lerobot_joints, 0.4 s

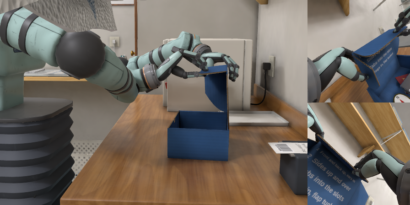R joints 69 32 -88 103 -4 -117 145, 553 -35 210, 96 -2 -29, 29 0 96, 0, tips 14 31 104, 18 41 105, 2 44 105. L joints 43 31 -19 87 78 -56 18, 609 101 170, 20 -54 -82, -82 37 -44, 44, tips 12 -11 105, 18 -67 105, 3 -67 105. Torso joints 298. Base. Camera 546 -1027 298, -12 98 -17, 99 12 0
{"right_j1.pos": 69.4, "right_j2.pos": 32.4, "right_j3.pos": -88.5, "right_j4.pos": 103.3, "right_j5.pos": -3.7, "right_j6.pos": -117.1, "right_j7.pos": 144.5, "right_grip.pos": 0, "right_thumb_x.pos": 13.6, "right_thumb_y.pos": 30.7, "right_thumb_z.pos": 104.2, "right_index_x.pos": 17.6, "right_index_y.pos": 41.3, "right_index_z.pos": 105.2, "right_middle_x.pos": 2.2, "right_middle_y.pos": 43.5, "right_middle_z.pos": 104.5, "left_j1.pos": 43.2, "left_j2.pos": 30.8, "left_j3.pos": -18.8, "left_j4.pos": 87.0, "left_j5.pos": 78.2, "left_j6.pos": -56.1, "left_j7.pos": 18.5, "left_grip.pos": 54, "left_thumb_x.pos": 12.5, "left_thumb_y.pos": -10.8, "left_thumb_z.pos": 104.8, "left_index_x.pos": 17.6, "left_index_y.pos": -67.3, "left_index_z.pos": 105.3, "left_middle_x.pos": 3.0, "left_middle_y.pos": -66.8, "left_middle_z.pos": 105.4, "t1.pos": 298.3, "forward.pos": 0.0, "left.pos": 0.0, "turn_left.pos": 0.0}

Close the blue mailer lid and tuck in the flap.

{"right_j1.pos": 69.5, "right_j2.pos": 32.5, "right_j3.pos": -88.5, "right_j4.pos": 103.0, "right_j5.pos": -2.6, "right_j6.pos": -115.6, "right_j7.pos": 144.5, "right_grip.pos": 0, "right_thumb_x.pos": 17.1, "right_thumb_y.pos": 66.7, "right_thumb_z.pos": 82.3, "right_index_x.pos": 14.7, "right_index_y.pos": 16.4, "right_index_z.pos": 90.5, "right_middle_x.pos": 4.4, "right_middle_y.pos": 30.5, "right_middle_z.pos": 98.1, "left_j1.pos": 46.5, "left_j2.pos": 29.8, "left_j3.pos": -20.0, "left_j4.pos": 82.5, "left_j5.pos": 82.9, "left_j6.pos": -59.1, "left_j7.pos": 21.7, "left_grip.pos": 32, "left_thumb_x.pos": 12.5, "left_thumb_y.pos": -15.7, "left_thumb_z.pos": 104.7, "left_index_x.pos": 18.6, "left_index_y.pos": -67.2, "left_index_z.pos": 105.3, "left_middle_x.pos": 3.0, "left_middle_y.pos": -60.8, "left_middle_z.pos": 105.4, "t1.pos": 297.9, "forward.pos": -0.1, "left.pos": -0.1, "turn_left.pos": 0.0}
